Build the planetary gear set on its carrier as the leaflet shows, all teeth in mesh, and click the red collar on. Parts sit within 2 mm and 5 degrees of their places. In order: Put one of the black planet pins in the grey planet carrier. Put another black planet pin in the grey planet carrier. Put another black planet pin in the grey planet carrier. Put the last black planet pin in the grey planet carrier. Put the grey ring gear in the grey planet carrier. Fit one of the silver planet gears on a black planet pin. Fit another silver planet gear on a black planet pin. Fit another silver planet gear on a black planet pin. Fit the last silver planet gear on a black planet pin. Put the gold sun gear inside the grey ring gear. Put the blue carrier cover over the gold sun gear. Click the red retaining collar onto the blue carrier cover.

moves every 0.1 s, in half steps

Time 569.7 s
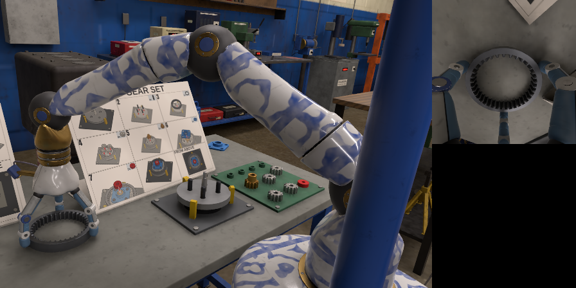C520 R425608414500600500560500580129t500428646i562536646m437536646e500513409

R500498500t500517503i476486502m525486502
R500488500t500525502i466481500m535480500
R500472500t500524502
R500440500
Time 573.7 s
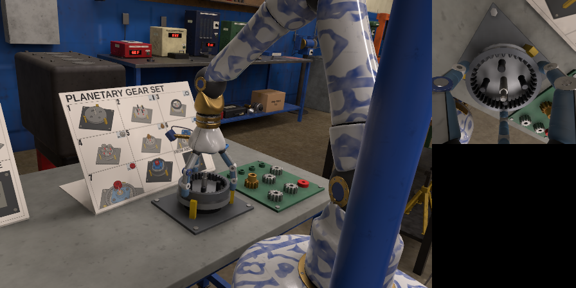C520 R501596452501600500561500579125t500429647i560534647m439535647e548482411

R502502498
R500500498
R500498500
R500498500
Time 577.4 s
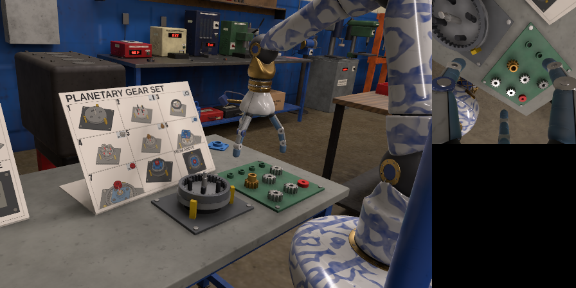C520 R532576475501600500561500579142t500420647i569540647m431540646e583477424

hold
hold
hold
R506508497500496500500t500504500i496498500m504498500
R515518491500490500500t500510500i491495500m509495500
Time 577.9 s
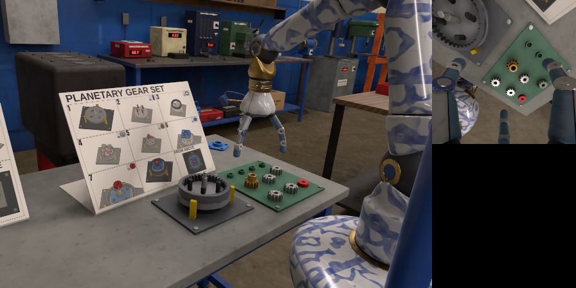C520 R533577475501600500560500580141t500421647i568539647m433539647e583477424

R526530484500482500500t500511500i490494500m510494500
R536542480500474500500t500509500i490494500m510494500
R545554474500468500500t500506500i490494500m510494500
R549560473500466500500t500505500i490494500m510494500
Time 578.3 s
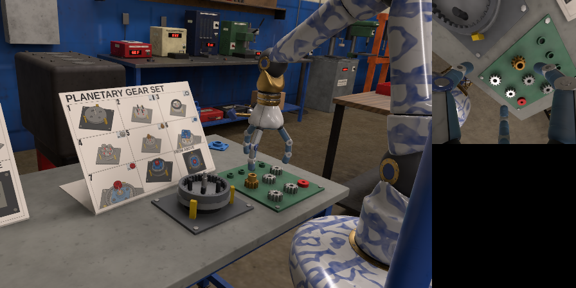C520 R540585471501600500545500589112t500434647i555531647m446532647e585476422

R545556474500464500500t500505499i490494500m510494500
R538548480500464502500t500507499i490494500m510494500
R530542483500464502500t500508500i490494500m510494500
R526538484500464500500t500509500i490494500m510494500
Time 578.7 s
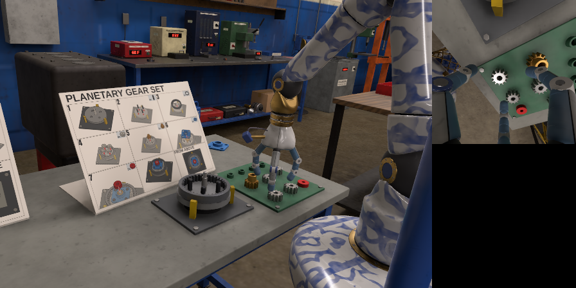C520 R548596466500600500521500598088t500442647i543524647m458524647e586476423

R517528490502470500500t500509500i489494500m510494500
R509518495502478500500t500509500i490495500m510494500
R504508498500488500500t500510500i495498500m504497500
Rt500512500i496498500m504498500
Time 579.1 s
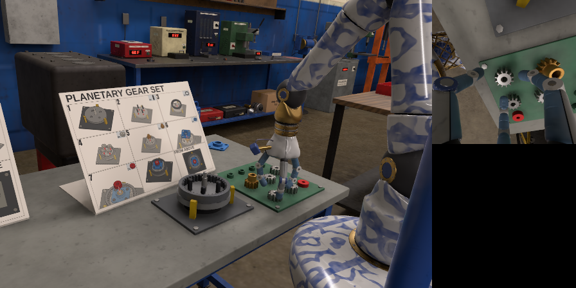C520 R550601465500600500504500600063t500454647i532518647m468518647e587477425

R500500500t500512500
Rt500504499i492495498m509495498
Rt500501500i499499500m501500500
Rt500502500
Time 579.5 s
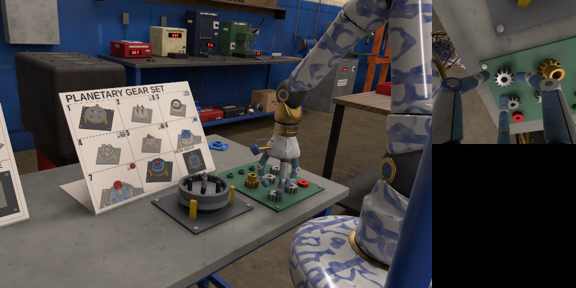C520 R550601465500600500504500600049t500463646i526515646m474515646e587477425

Rm497502501
Ri502501500
hold
hold
R498510500t500505500i496498500m505497500
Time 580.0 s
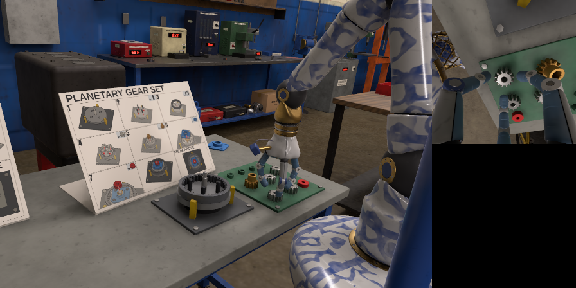C520 R550601465500600500504500600052t500466646i529517647m471517647e587477425

R496522500
R496524502t500505500i496498500
R500520500t500505500i496498500m505497500
Rt500504500i496498500m505497500
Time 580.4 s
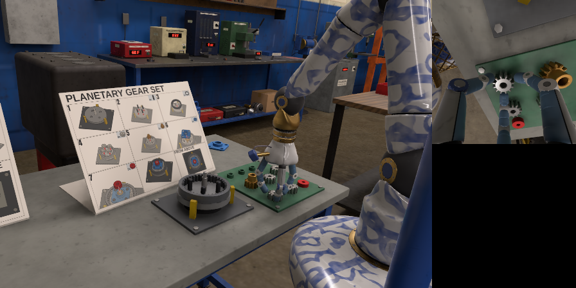C520 R550605465500600500504500600038t500473646i524514647m477513647e585479429

Rt500505500i496497500m505497500
R500500500t500499500i496497500m500499500
Rt500501500i499499500m502498499
Rt500505498i494497497m508495496
R500498500t500510496i490495495m513493494
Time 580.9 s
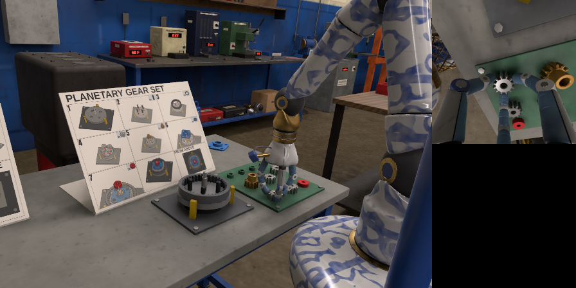C520 R550606465500600500504500600034t500475646i522512646m479512647e585479429

R498488500t500509497m512494495
R492476497500498500500m511494496
R473460493500496500500t500507498i491496497
R451446491500496500500
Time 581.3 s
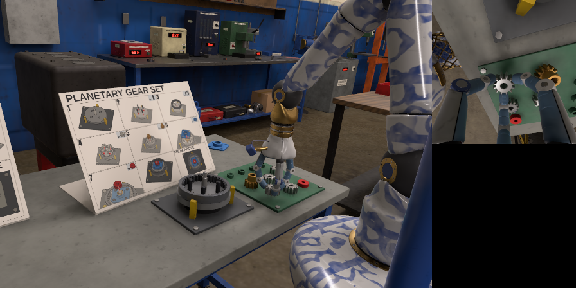C520 R547601464500600500502500600033t500475646i521512646m479512647e585477426

R431436485500494500500t500508497i490495496m512493495
R421432482500494500500t500509496i488494495m513492494
R415434481500494500500t500511496i487493494m514491493
R415436481498492500500t500510496
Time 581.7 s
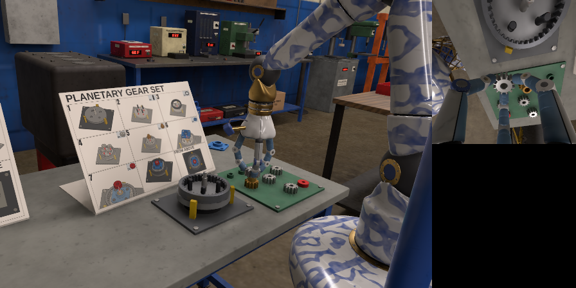C520 R532588461500600501499499600032t500476646i521512646m479512647e583476421

R415436481498492500500
R415434481500492502500
R415436481500490502500e480508516
R414440479498490500500
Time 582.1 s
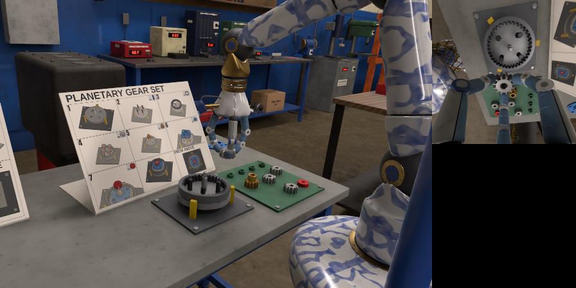C520 R512572457500600500491500600032t500476646i521512646m479512647e579477422

R409452481498490500500
R408470479500488502500
R423516482500486502500
R443562488500486502500
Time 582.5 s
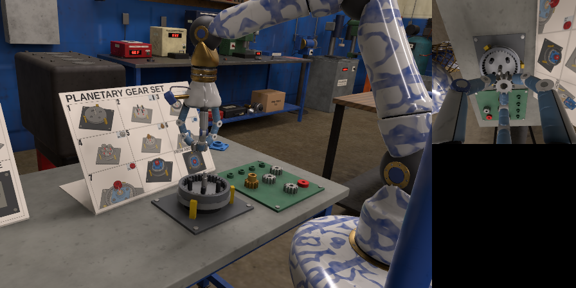C520 R495571453501600500482500598032t500476646i521512646m479512647e569482429

R468584495500490502500
R490582499502494502500
R502562498
R504540500500498500500
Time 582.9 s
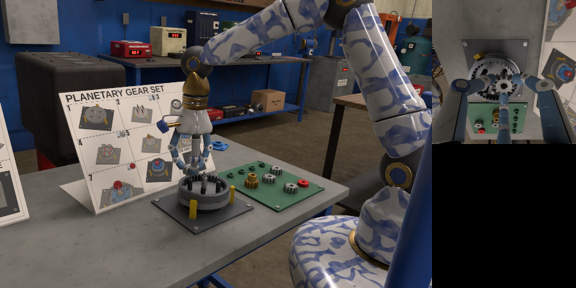C520 R492586453500600500479500598032t500476646i521512646m479512647e563487434

R502518500
hold
hold
hold
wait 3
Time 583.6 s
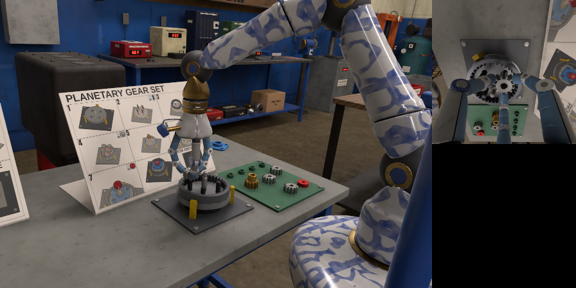C520 R492587453500600500478500598032t500476646i521512646m479512647e562488435

hold
R500504502
R498510504
R498512504500502498500
R500512502
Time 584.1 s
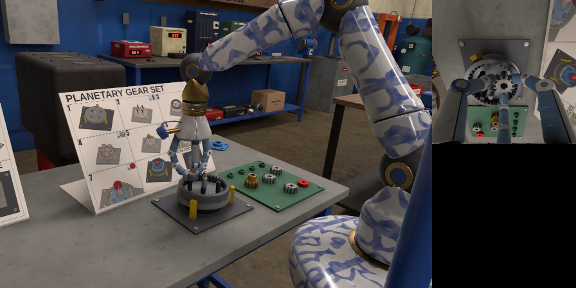C520 R492589453501600500478500598032t500476646i521512646m479512647e561489435

R500512500
R502512500
R500510500
R500510500
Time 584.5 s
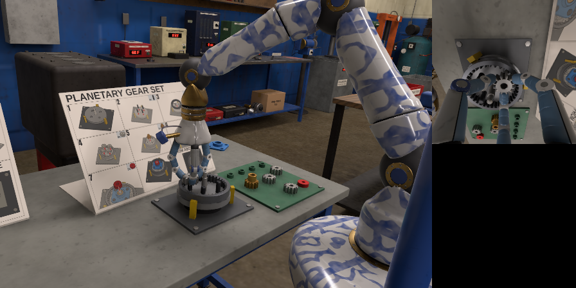C520 R492592453501600500479500598032t500476646i521512646m479512647e560490436

R500508500
hold
R500502500
hold
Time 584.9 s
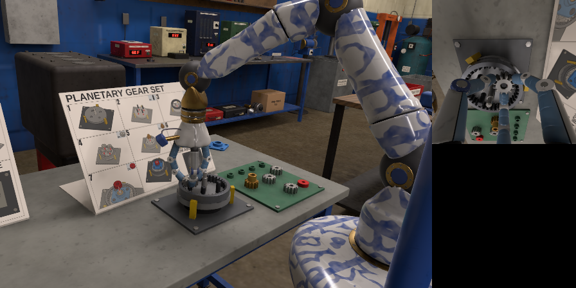C520 R492593453501600500479500598032t500476646i521512646m479512647e559490436

Ri487495495
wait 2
Rt500505498i494497498m507496497
R502498500t500499500i500499500m501500500
R502496500i501500500m499500500
R500494500t500499500i501501500m499501500
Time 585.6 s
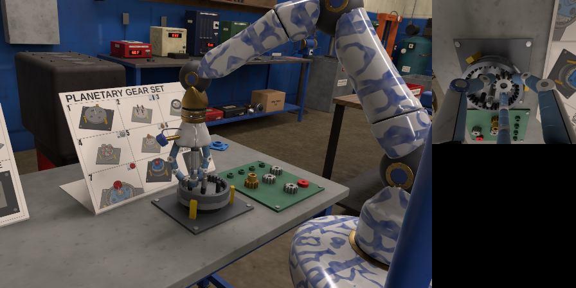C520 R492593453501600500479500598035t500474646i522512646m478512647e560490436

R500484500t500499500i501501500m498501500e508498503
R504476500t500498500i502501500
R529474509500502500500t500493500i506504500m493504500
R557476518500506500500
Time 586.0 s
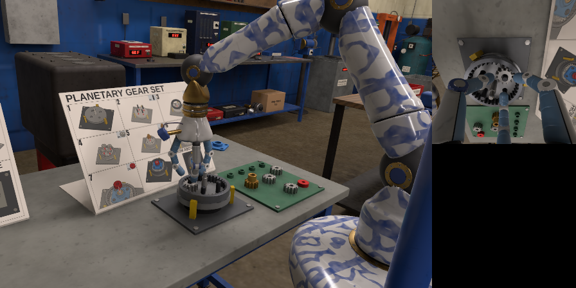C520 R493590453501600500479500598039t500472646i524514646m476513647e563488436

R586486525500506500500
R599498530500506500500t500498500i502501500
R601506534500506500500
R600508540500508500500
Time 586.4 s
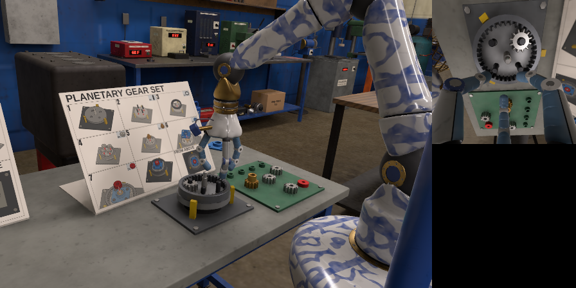C520 R513588460500600500484500599051t500466646i529517646m470517647e575481431

R597508550500510500500
R591508557500510498500
R584510569500508498500
R579510576500508498500e532506525
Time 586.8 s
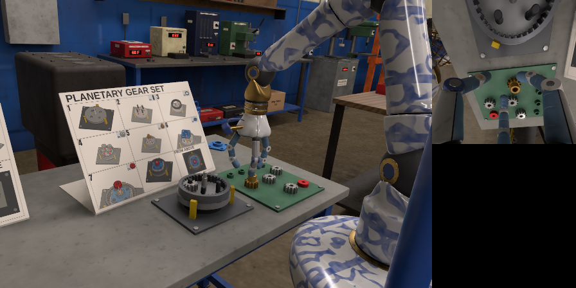C520 R532590471500600500490500600052t500466646i529517646m470517647e583479429

R572512582500508500500
R568520581500508500500
R555532572500508500500
R545542557502508498500
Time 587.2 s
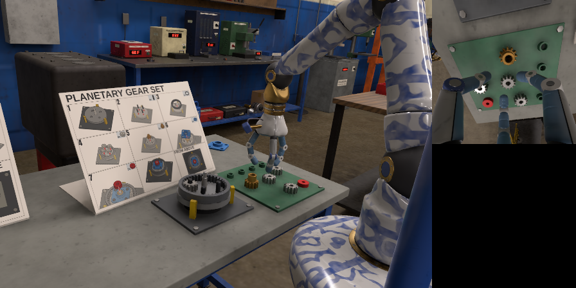C520 R546594487500600499496501600052t500466646i529517646m470517647e588482438

R527540535
R511530515502502500500
R502516502
R500506498
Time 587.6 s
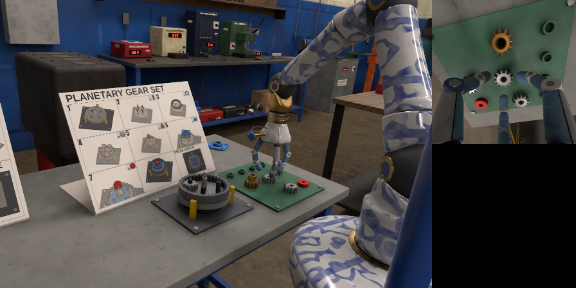C520 R550601492500600500498500600052t500466646i529517646m470517647e589486443

hold
hold
hold
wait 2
R500510502t500505500i496498500m505497499
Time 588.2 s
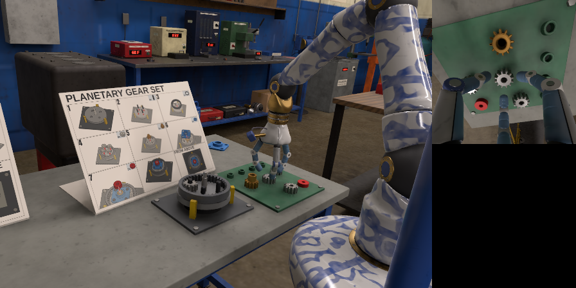C520 R550601492500600500498500600051t500466646i529517646m470517647e588485443

R500522502
R498524500t500505500m505497500
R500518500500502500500t500505500i496498500m504498500
R500510500t500505500i496498500m504498500
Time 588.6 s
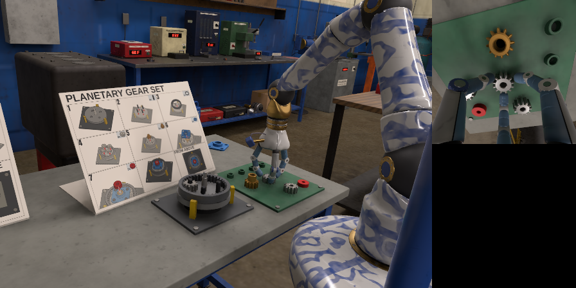C520 R550605492500600500499500600039t500473647i524514646m476513647e587487445

Rt500505500i497498500m504498500
Rt500499500i497498500m504498500
Rt500501500i500499500m501499500
Rt500505498i495497498m506496497
R500498498t500510496i489494495m511494495
R500488498t500512495i486492494m514492493
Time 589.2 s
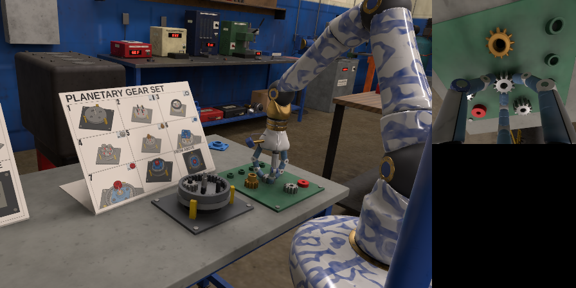C520 R550605492500600500499500600034t500475646i522512646m479512646e587487446

R499476494500498500500m513492494
R497462474500496500500t500507498i492495497m508494497
R493452449500496500500
R488452422500496500500t500508497i491495496m510494496
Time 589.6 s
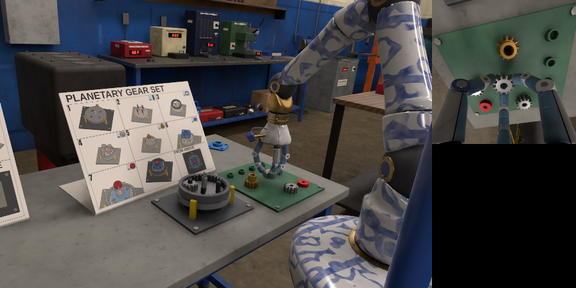C520 R549599486500600500497500600033t500476646i521512646m479512646e588483439

R483458406500494500500t500510496i489494495m512493494
R480466399498494498500t500511496i488493495m513492494
R476470399498494498500
R463470404498492500500
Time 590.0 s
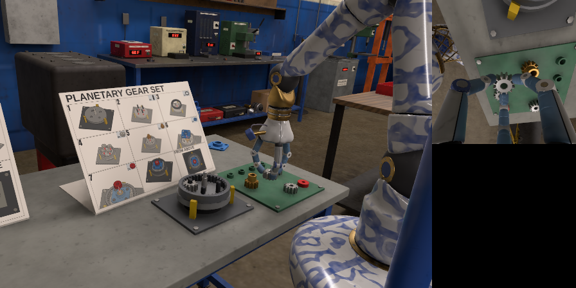C520 R545592469500600501494499600032t500476646i521512646m479512646e587476421

R451468409498492500500
R433468423498492500500
R420468438498490500500
R408470457498492502500
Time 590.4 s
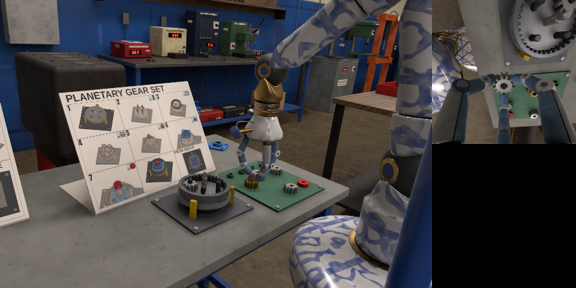C520 R534585452501600501488499599032t500476646i521512646m479512646e585474412

R401472470498492502500
R394478477498492502500e464522561
R395488481498494500500
R409510487498494502500
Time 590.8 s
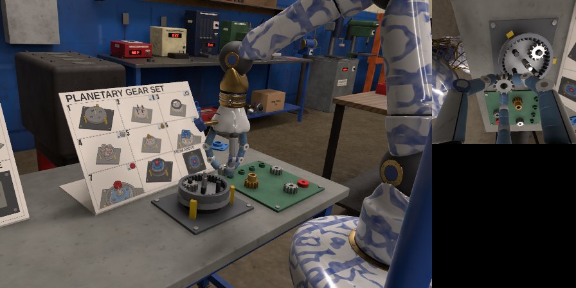C520 R513580446501600500482500598032t500476646i521512646m479512646e578478423

R427530489500494502500
R458534494500496502500
R484528498500498502500
R498516500500498502500
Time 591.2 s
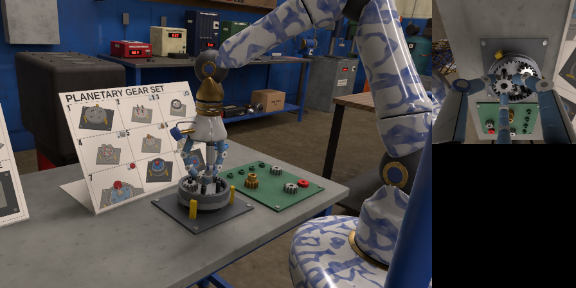C520 R500586444501600500479500598032t500476646i521512646m479512646e569483430

hold
hold
R500498500
hold
hold
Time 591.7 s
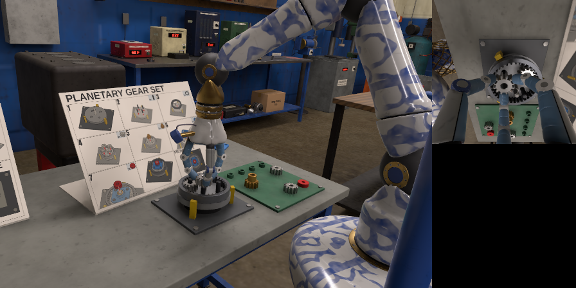C520 R500587444500600500478500598032t500476646i521512646m479512646e569483431

hold
hold
hold
R502498502
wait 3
R500502500
